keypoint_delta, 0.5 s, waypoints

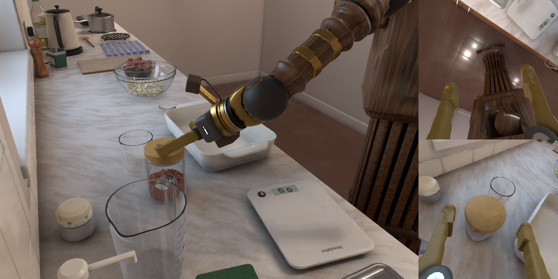R -57 320 588, -71 57 41, 50 0 86, 100. L 465 48 511, 0 100 0, -94 0 34, 100. Camera 469, 0 48 88, 100 0 0

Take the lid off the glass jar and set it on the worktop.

R463529520501502500501501501 L500500500500500500500500500
